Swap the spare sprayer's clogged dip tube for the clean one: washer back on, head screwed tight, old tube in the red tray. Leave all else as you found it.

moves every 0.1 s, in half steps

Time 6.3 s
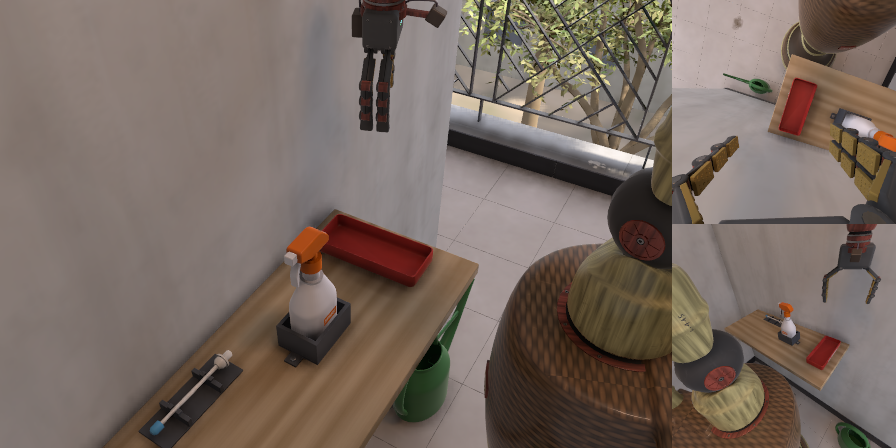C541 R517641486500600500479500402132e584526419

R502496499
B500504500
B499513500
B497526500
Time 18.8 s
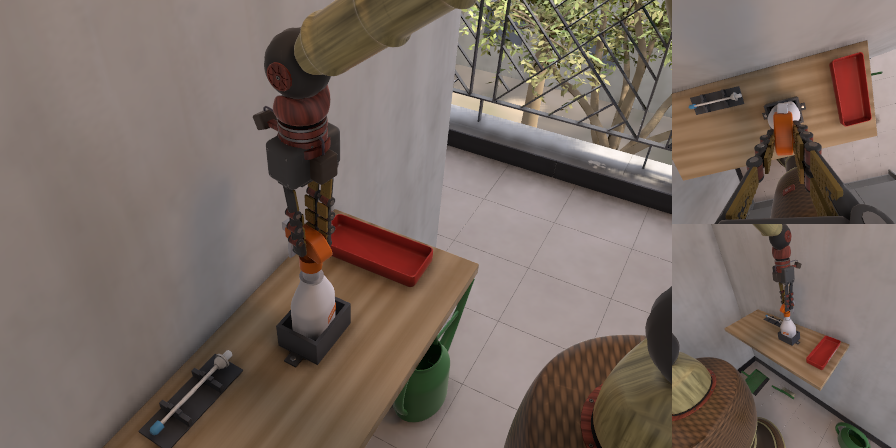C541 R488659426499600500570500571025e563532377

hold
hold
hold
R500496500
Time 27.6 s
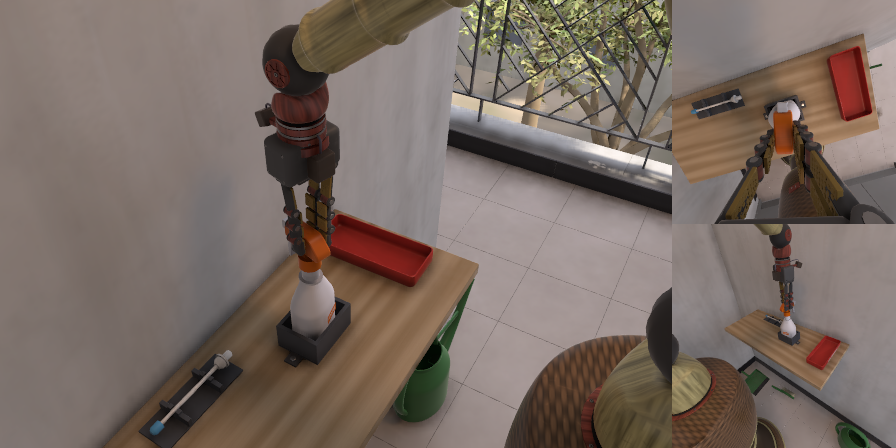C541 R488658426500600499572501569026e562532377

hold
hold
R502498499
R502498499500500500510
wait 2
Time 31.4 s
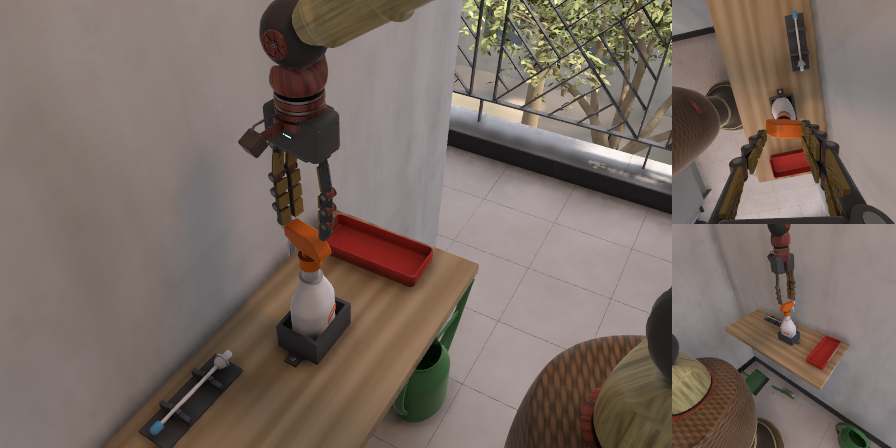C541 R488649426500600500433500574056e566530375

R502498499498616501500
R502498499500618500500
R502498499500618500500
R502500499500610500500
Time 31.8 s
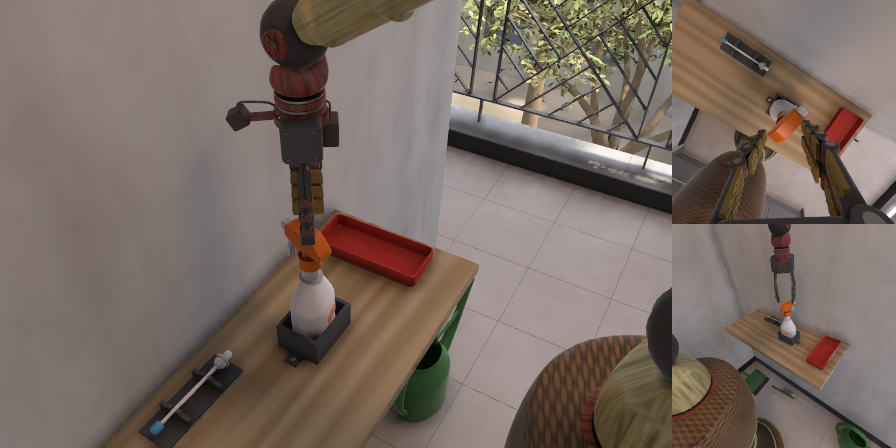C541 R488649426500600499509501600056e566530375

R503514498500570500500
R503532498500528500500
R502542499
R500538500
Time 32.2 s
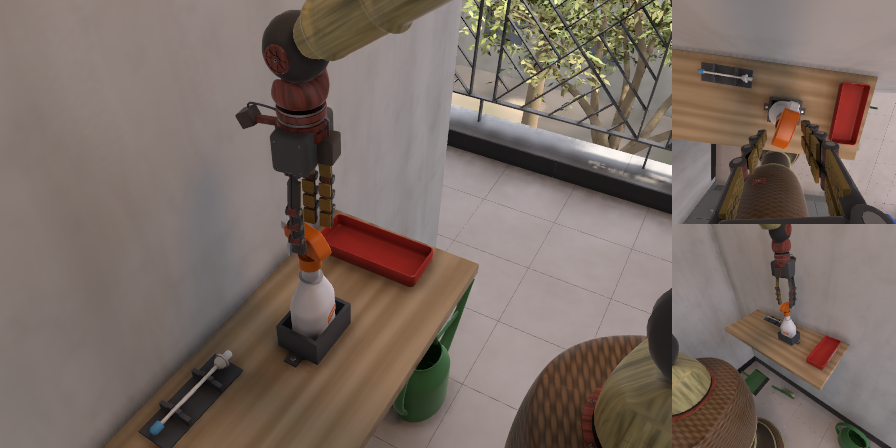C541 R488655426500600499539501592056e563531376

R502520499
hold
R503496498
R503496498501500502465
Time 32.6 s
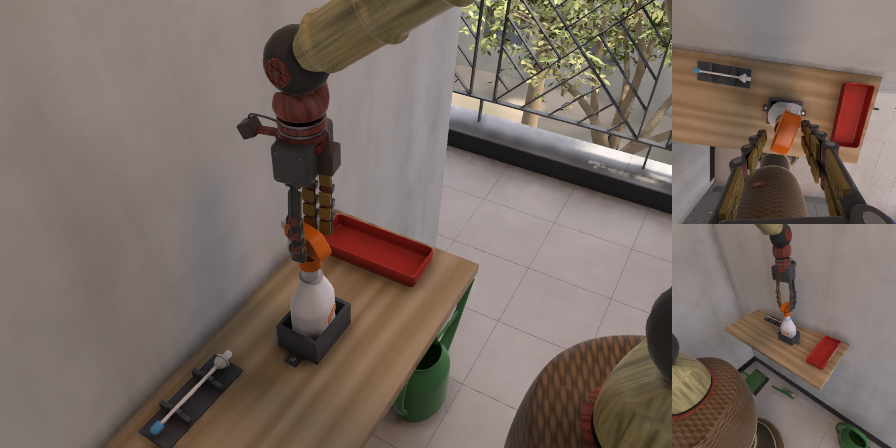C541 R488658426500600499539501592056e563532377

hold
hold
hold
hold
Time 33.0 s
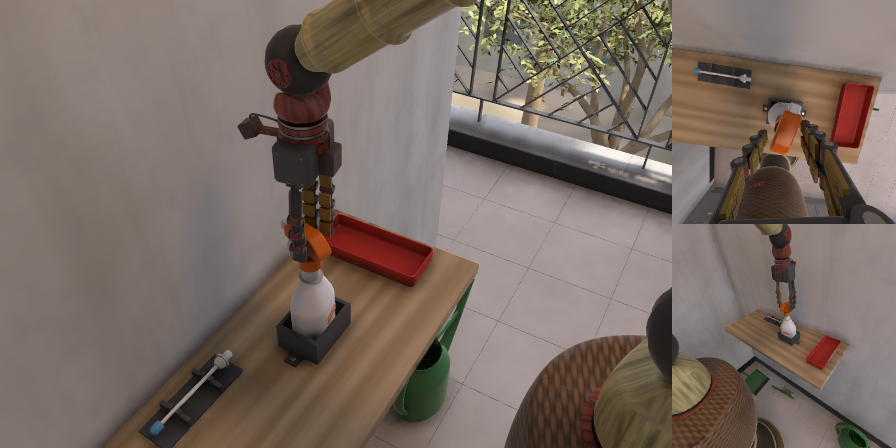C541 R488658426499600500539501592051e563532377

hold
hold
hold
hold
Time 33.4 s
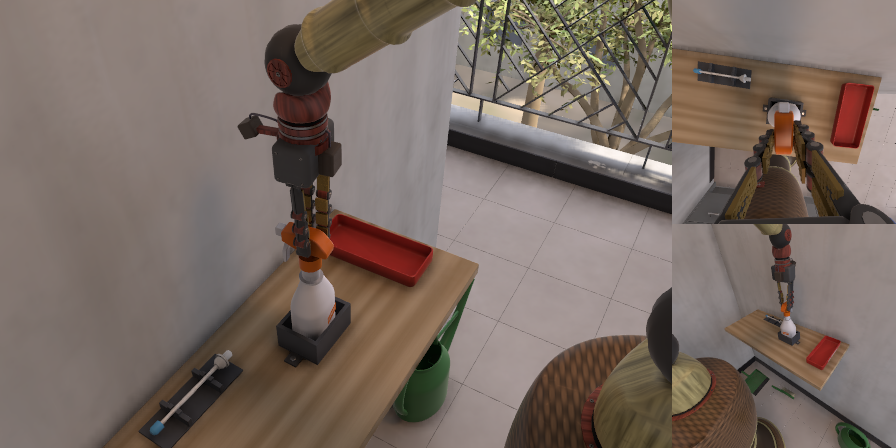C541 R488658426499600500539501592027e563532377

hold
hold
hold
R502498499500496500500
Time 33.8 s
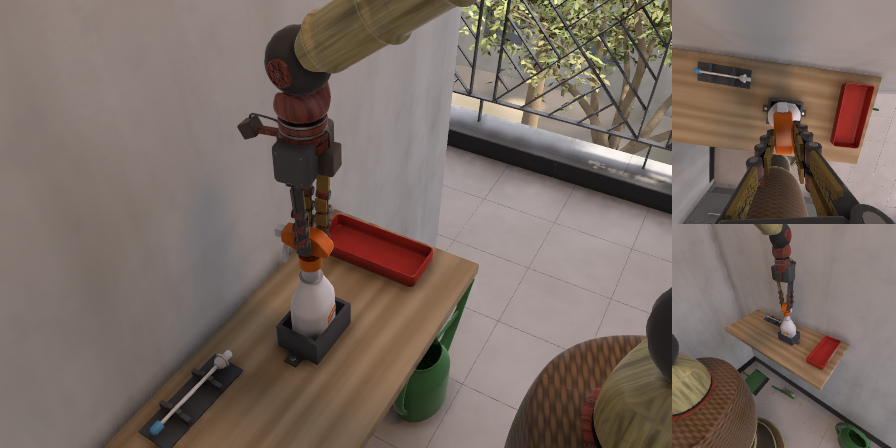C541 R488658426499600500539501592026e563532377

R502498499500474500500
R502498499502444499500
R502496499502414499500
R502496499502396499500
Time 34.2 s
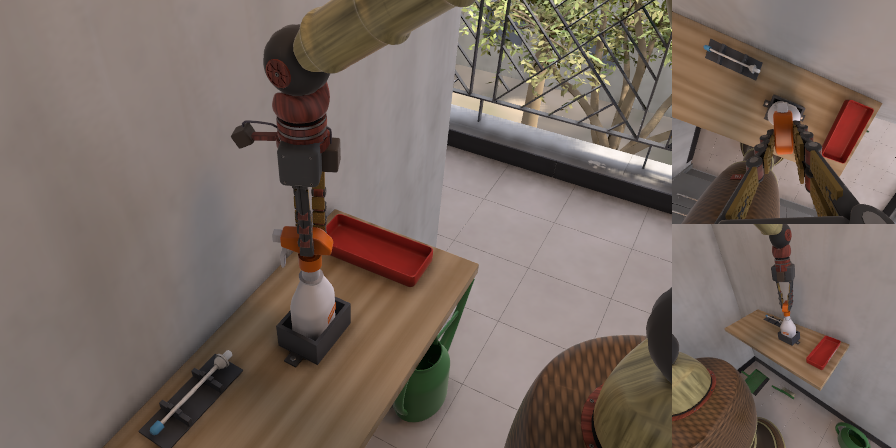C541 R488658426500600500505500600026e563532377

R502496499500386500500
R502496499500384500500
R503496498500384500500
R503496498501386502500
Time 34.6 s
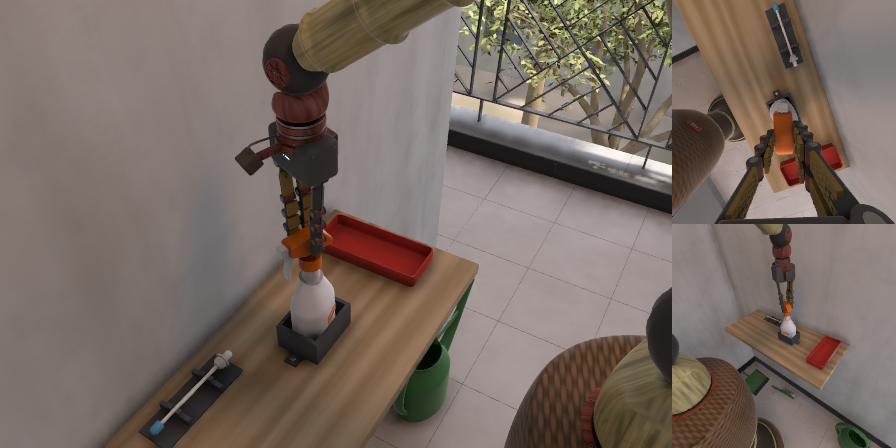C541 R488658426500600499432500573026e562532377

R503496498501386502500
R502496499500384500500
R502498499502384499500
R502498499500384500500
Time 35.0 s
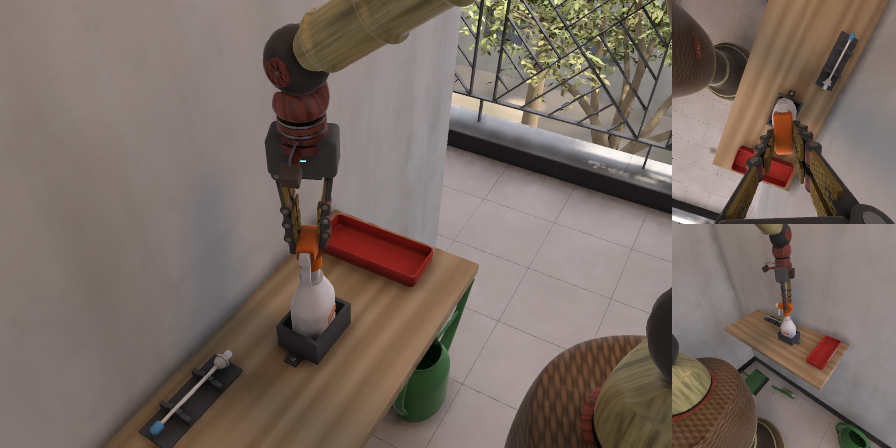C541 R488658426500600500400500502026e563532377

R502496499500384500500
R502496499500384500500
R501496497500384500500
R502496499500384500500
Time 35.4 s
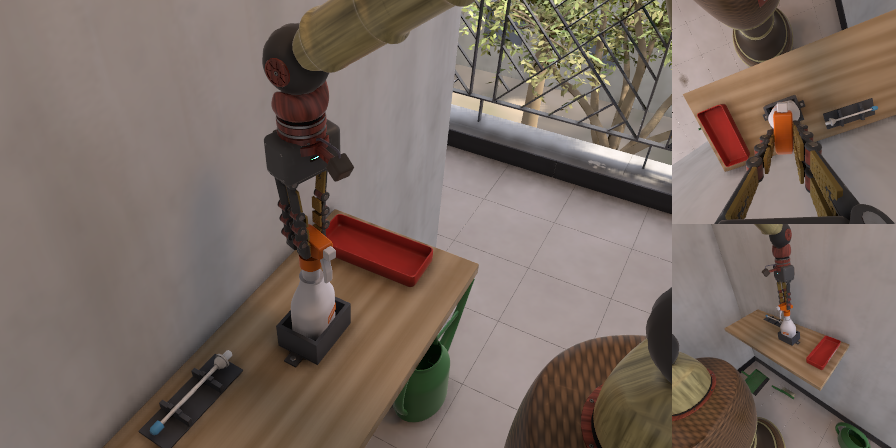C541 R488658426500600500429500429026e563532377

R502498499500384500500
R503498498500386500500
R503498498500386500500
R503498498500384500500
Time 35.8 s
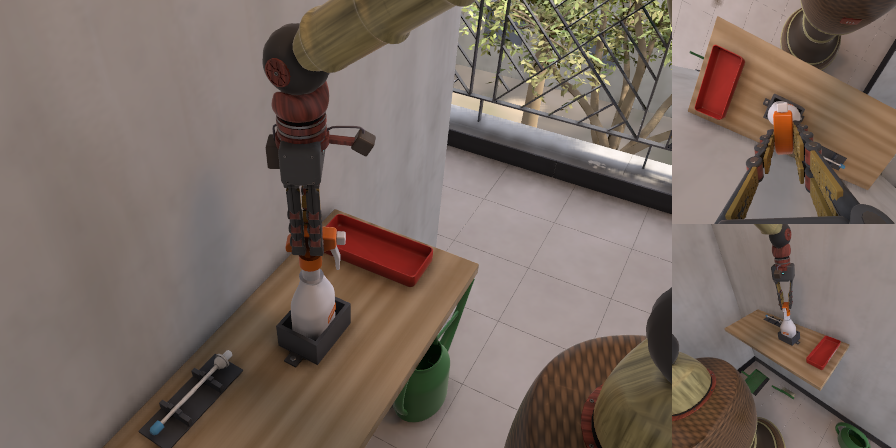C541 R488657426500600500502500400026e563532377

R502498499500384500500
R502498499500384500500
R502498499500384500500
R502498499500384500500
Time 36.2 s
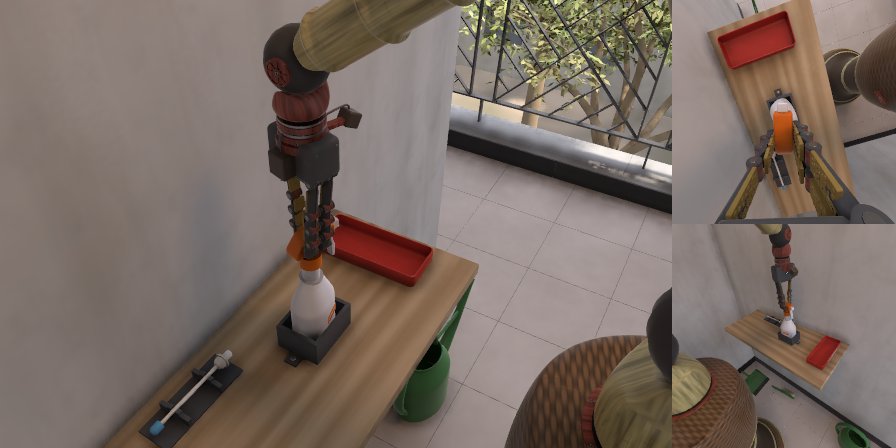C541 R488657426500600500574500433026e563532377

R502498499500384500500
R503498498500384500500
R503496498500386500500
R503496498500386500500
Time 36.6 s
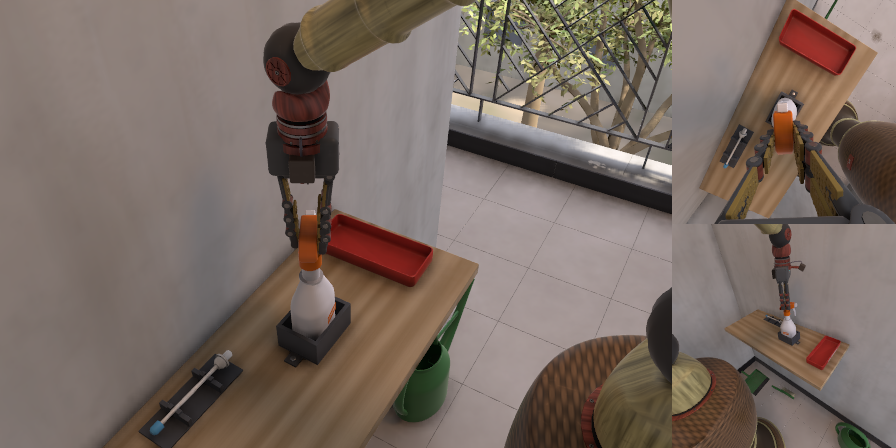C541 R488657426499600500600501507026e563532377

R502496499500384500500
R502496499500390500500
R502498499500428500500
hold
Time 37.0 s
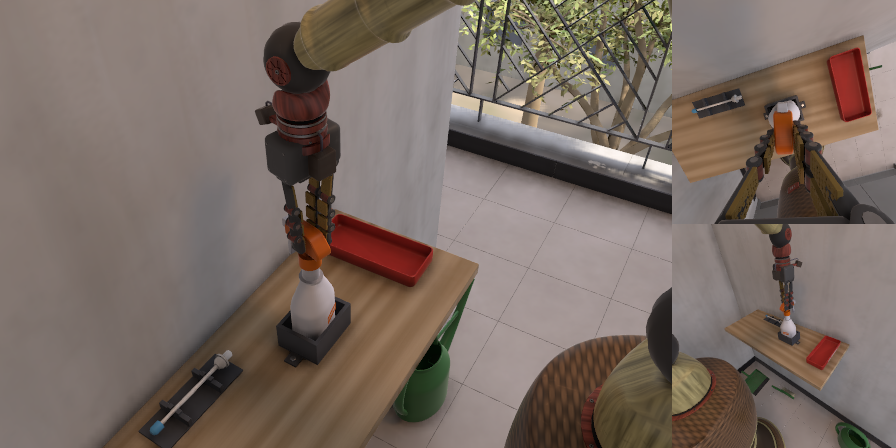C541 R488657426499600500572501569026e563532377

hold
hold
R503498498500500500510
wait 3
R502498499
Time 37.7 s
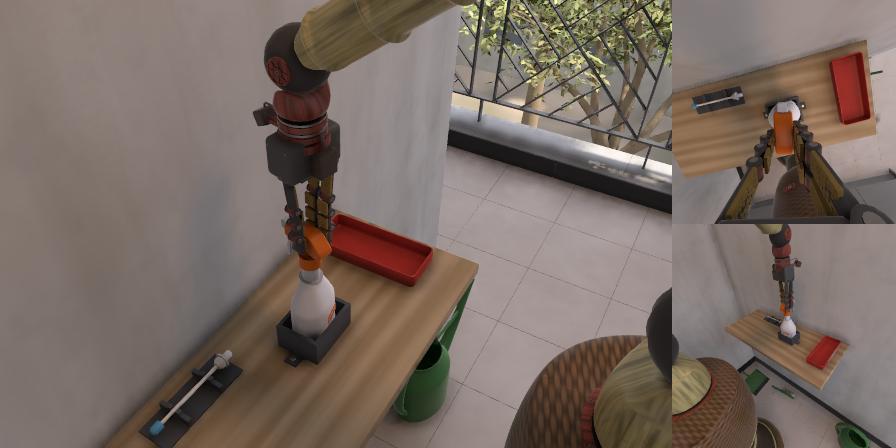C541 R488657426499600500571501571027e563532377

hold
hold
hold
R502486499500500500510
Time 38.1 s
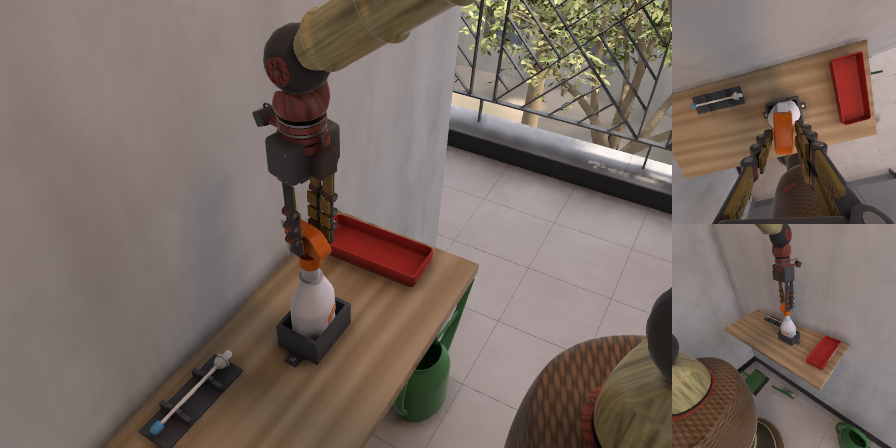C541 R488657426500600499571501571036e563532377

R502466499
R502452499500508500500
R503452498500524500500
R503466498500548500500
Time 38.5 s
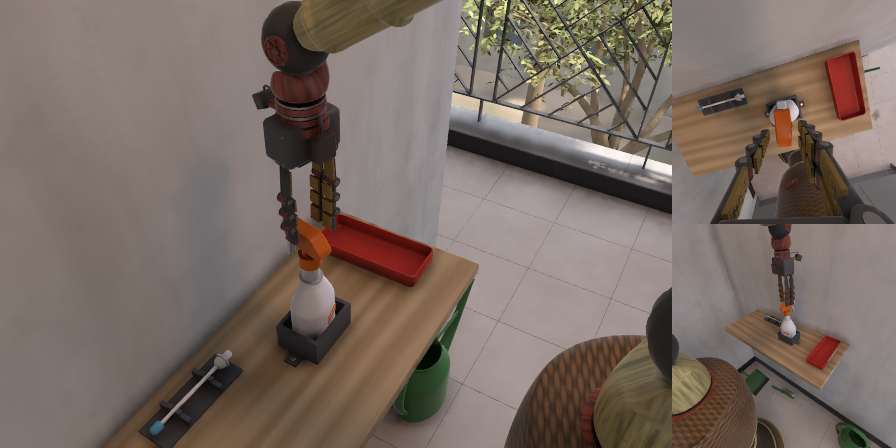C541 R488650426499600500576501566046e566530375

R502482499500578500500
R502494499500598500500
R502498499500606500500
R502498499500606500500
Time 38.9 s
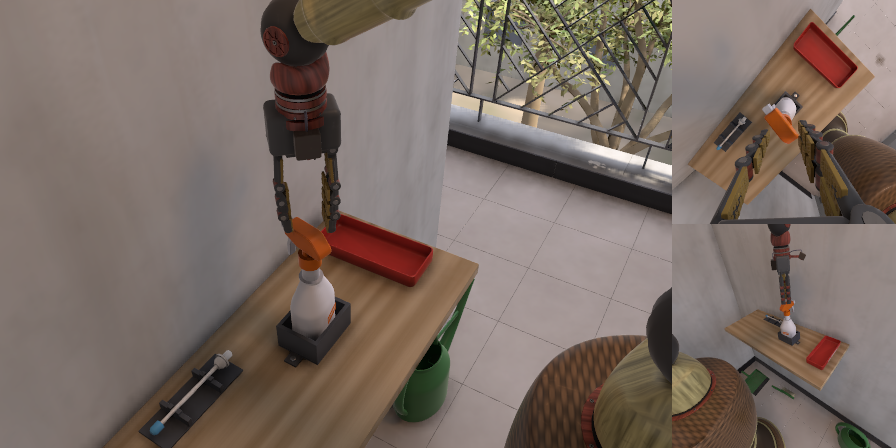C541 R488648426500600500600500509046e566530375

R502498499500608500500
R502498499500608500500
R502496499500606500500
R502496499498606501500
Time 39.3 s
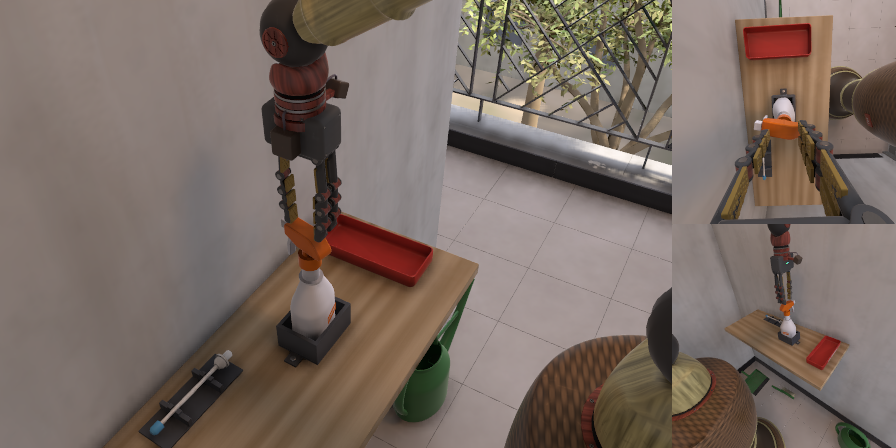C541 R488648426500600500579500439046e566530375

R503496498498606501500
R503498498500608500500
R502498499500608500500
R501498497500606500500
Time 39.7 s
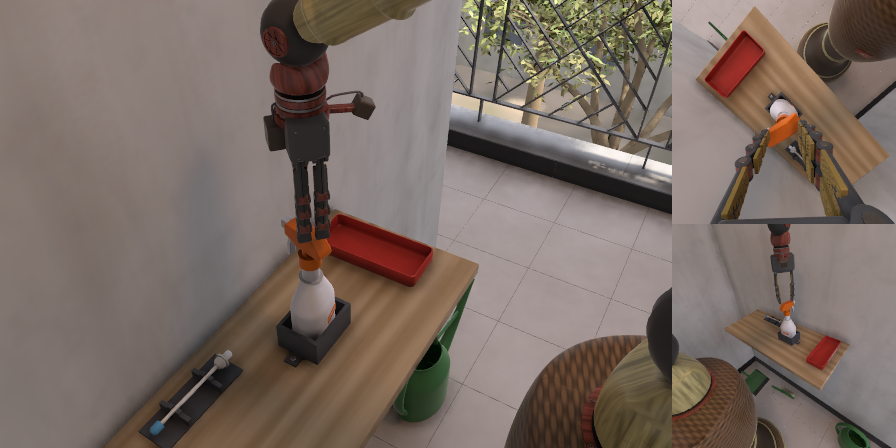C541 R488648426500600500516500401046e566530375

R502496499500606500500
R503496498500606500500
R502496499500608500500
R502506499498584501500
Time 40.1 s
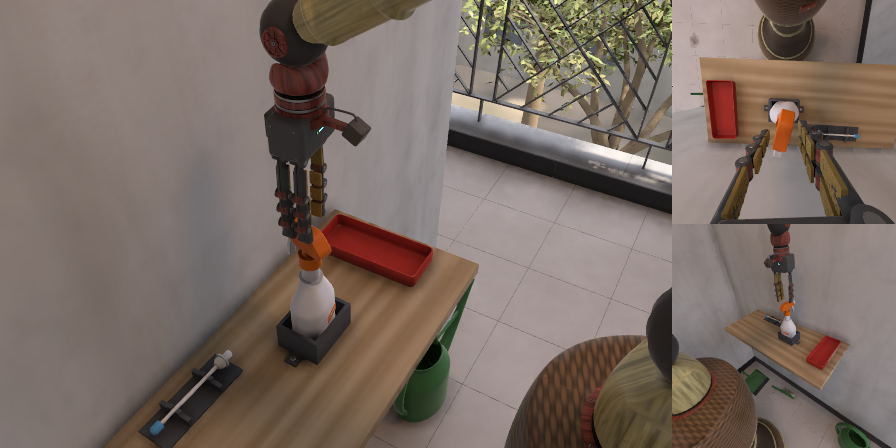C541 R488648426500600500444500417046e566530375

R502524499498544501500
R503540498
R502542499
R502530499
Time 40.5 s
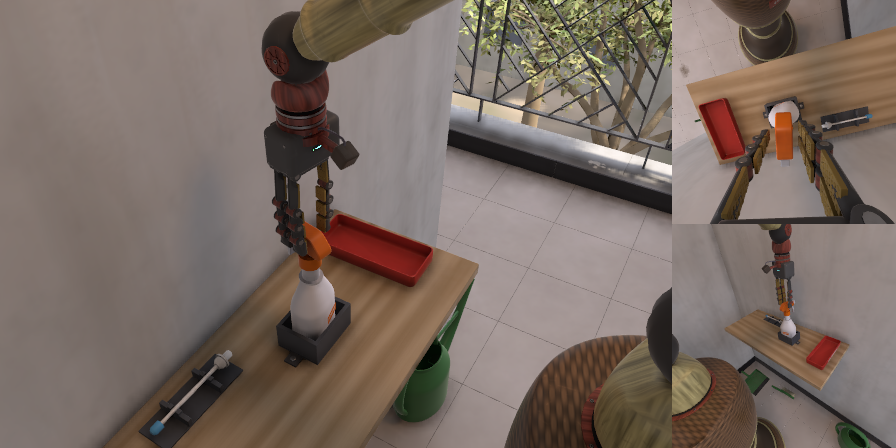C541 R488655426500600499429499429046e563532377

R502512499
R503500498
hold
R502496499502500499475
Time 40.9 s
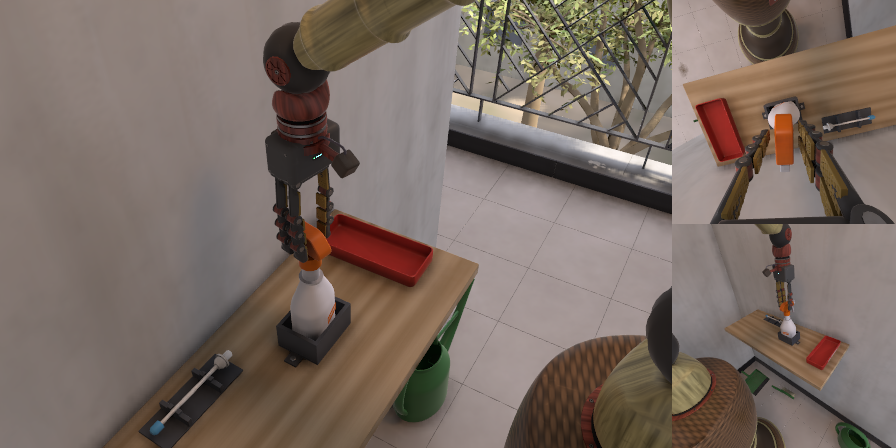C541 R488657426500600499430499429046e563532377

hold
hold
hold
hold
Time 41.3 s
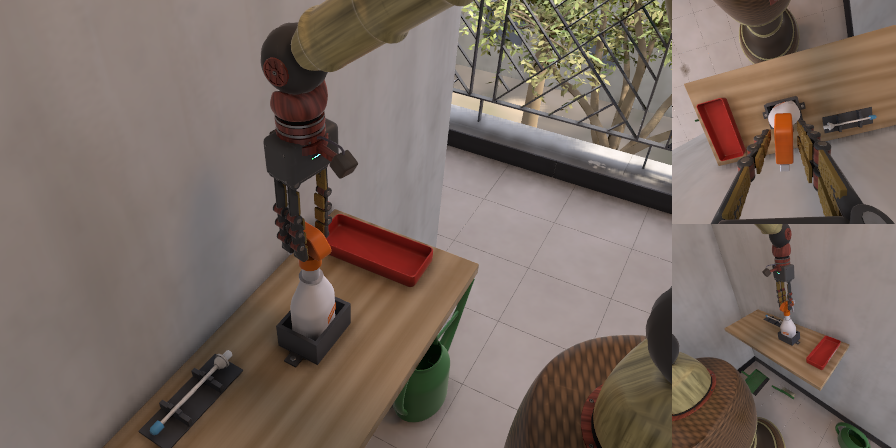C541 R488657426500600500429500429039e562532377

hold
hold
hold
hold
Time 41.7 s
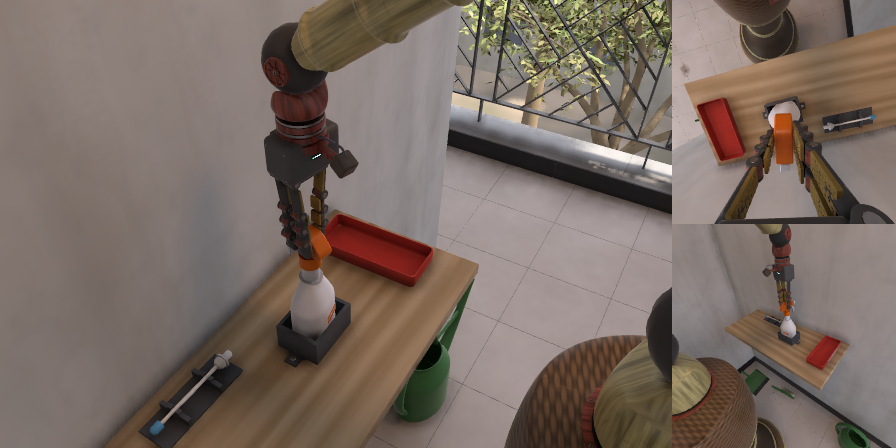C541 R488657426500600500429500429026e563532377

hold
R503498498501486502500
R503498498501460502500
R502498499500428500500
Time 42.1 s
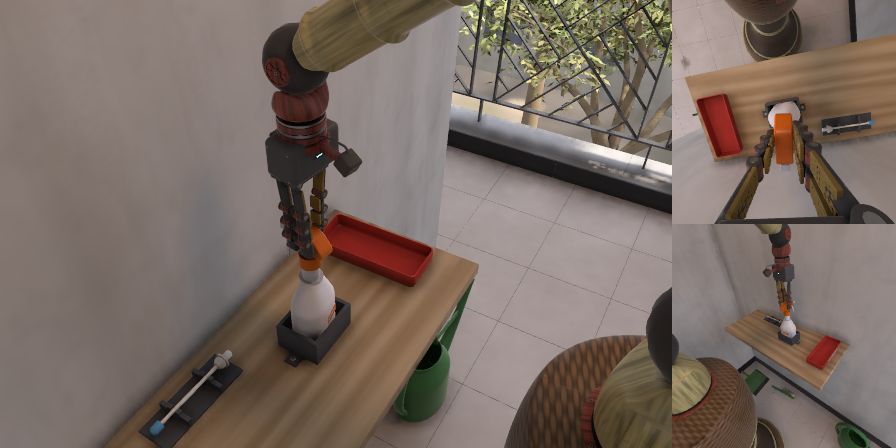C541 R488657426500600500438500421026e563532377

R502498499500404500500
R502496499500390500500
R502496499500384500500
R502496499500384500500
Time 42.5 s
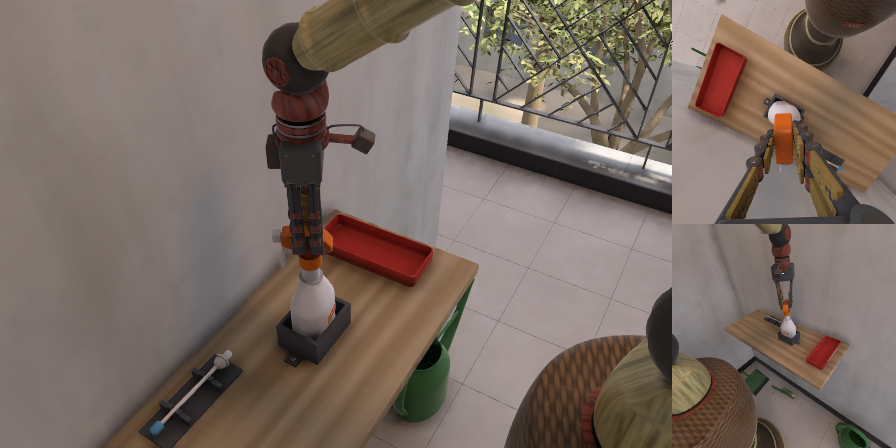C541 R488657426500600500506500400026e563532377

R502496499500384500500
R503496498500384500500
R503496498500384500500
R503496498500384500500
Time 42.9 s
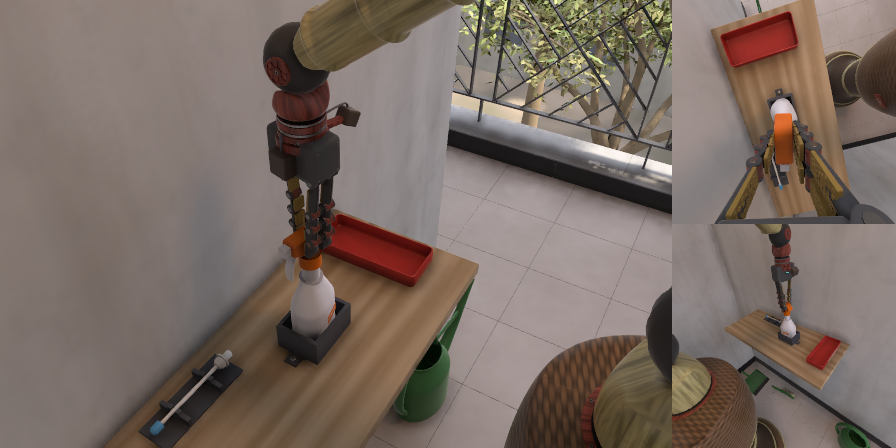C541 R488657426500600500576500435026e563532377

R502496499500384500500
R502496499500384500500
R502496499500384500500
R502496499500408500500
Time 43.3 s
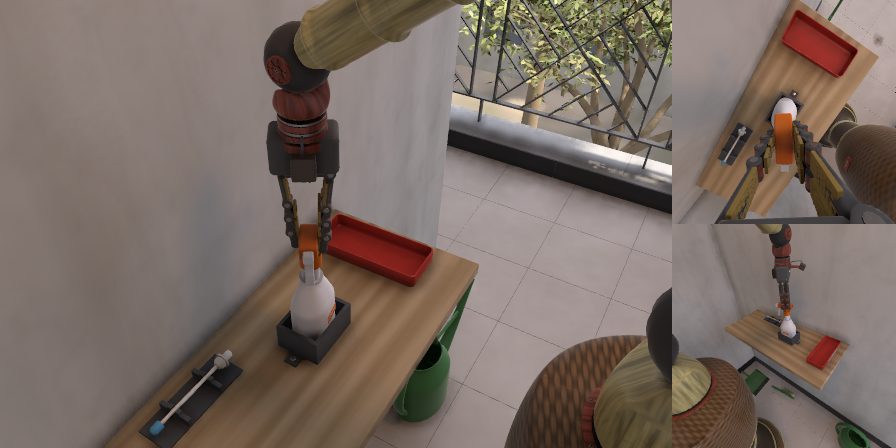C541 R488657426499600499599501511026e563532377

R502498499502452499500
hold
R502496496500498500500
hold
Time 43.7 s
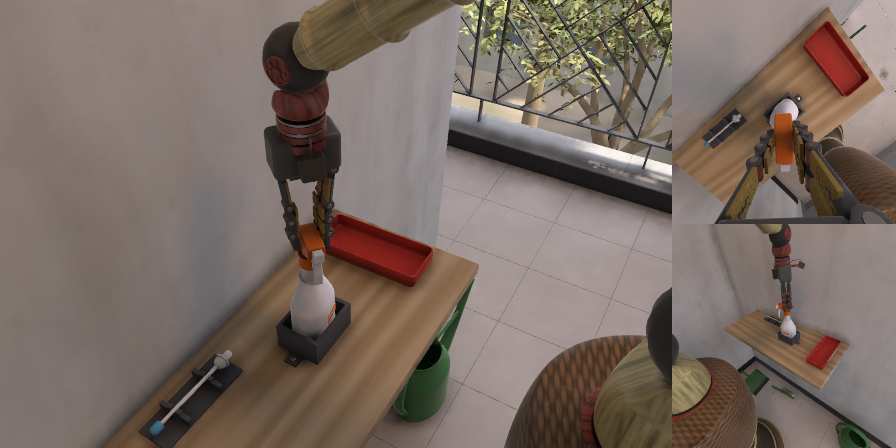C541 R488657426500600500595500532026e563532377

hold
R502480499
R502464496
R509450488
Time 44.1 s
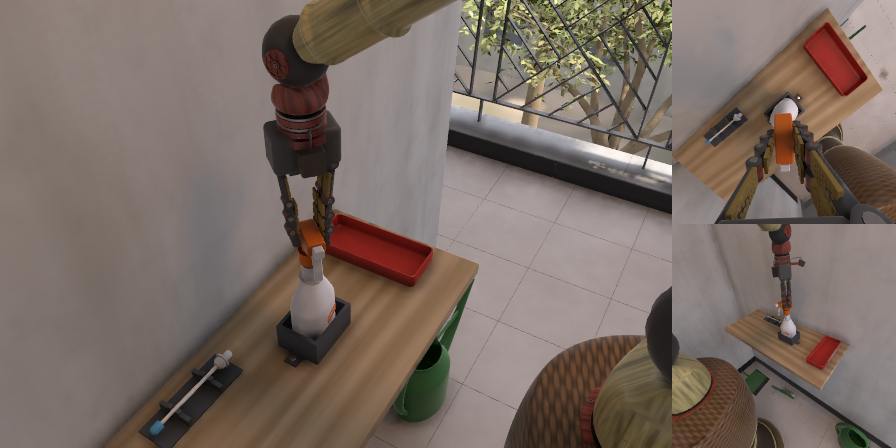C541 R488654426500600500595500532027e564531376

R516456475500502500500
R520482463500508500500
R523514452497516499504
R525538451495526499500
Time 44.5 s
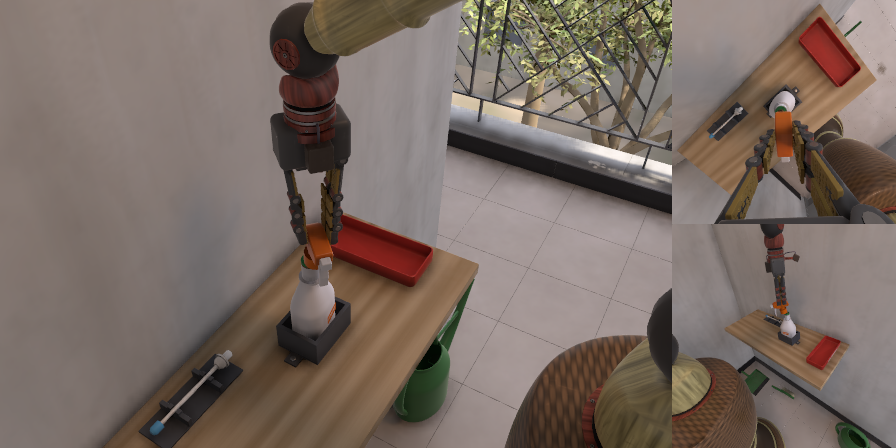C541 R491649419499600500596501527027e570528371

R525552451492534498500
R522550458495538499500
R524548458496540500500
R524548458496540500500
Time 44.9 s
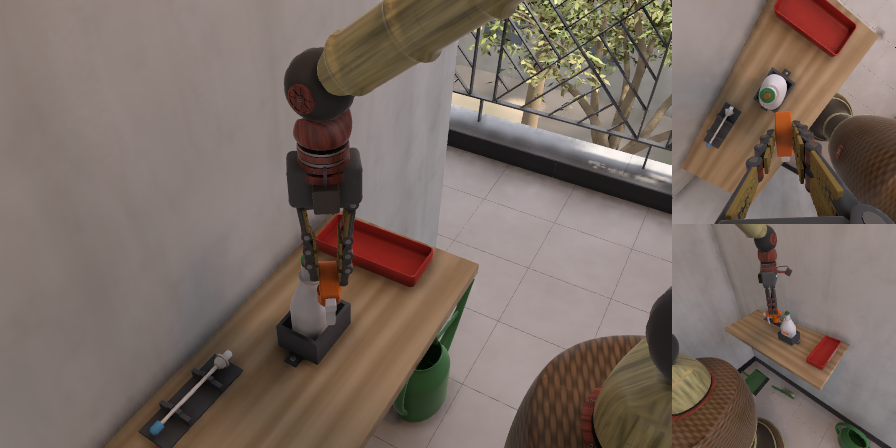C541 R495660410500600496600500502026e570529370

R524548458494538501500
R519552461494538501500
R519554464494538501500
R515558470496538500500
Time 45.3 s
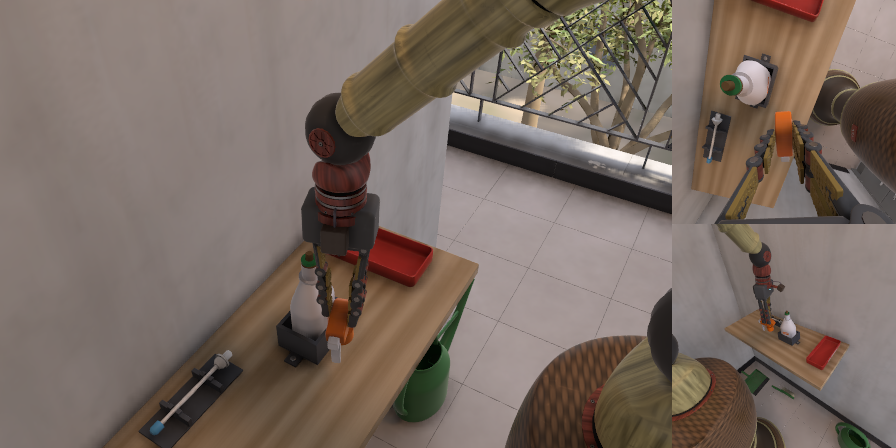C541 R500672402498600493597500474026e569531370

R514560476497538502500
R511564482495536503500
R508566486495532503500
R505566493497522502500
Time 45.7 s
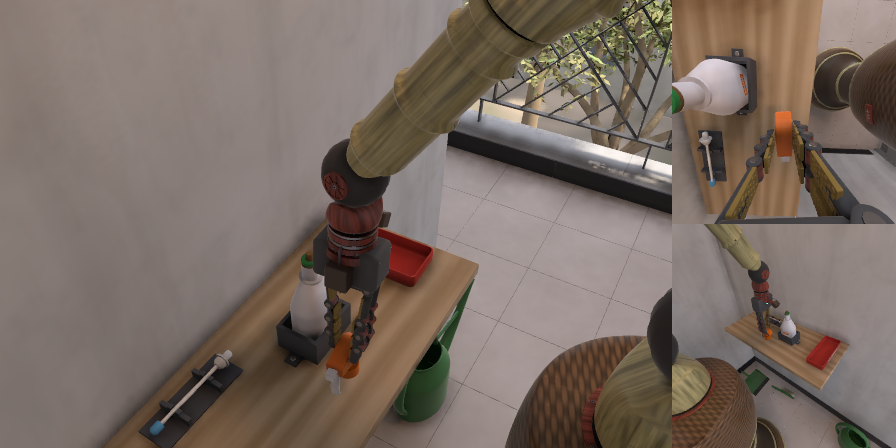C541 R501685398495599491587500451026e563535373

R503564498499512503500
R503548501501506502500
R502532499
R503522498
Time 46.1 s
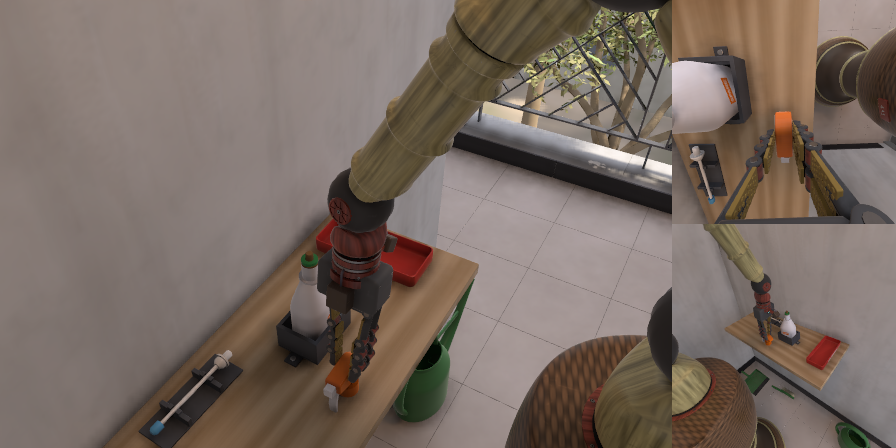C541 R502694398493599489584500446026e558539376

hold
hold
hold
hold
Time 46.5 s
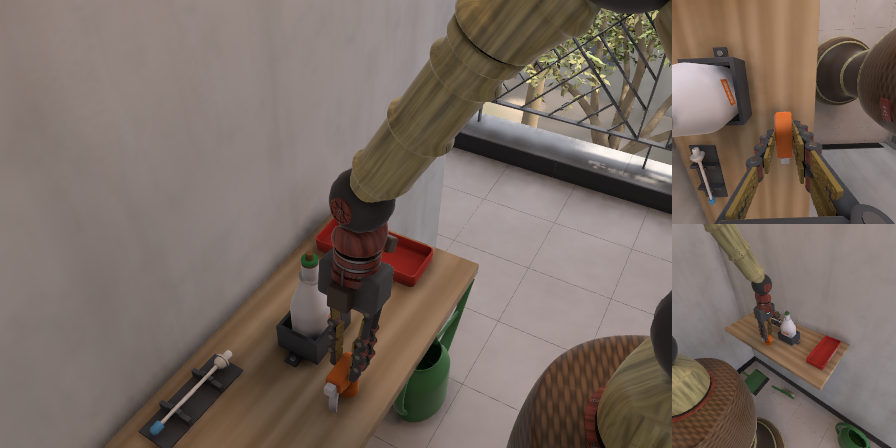C541 R502694399493599489584500446026e558539377

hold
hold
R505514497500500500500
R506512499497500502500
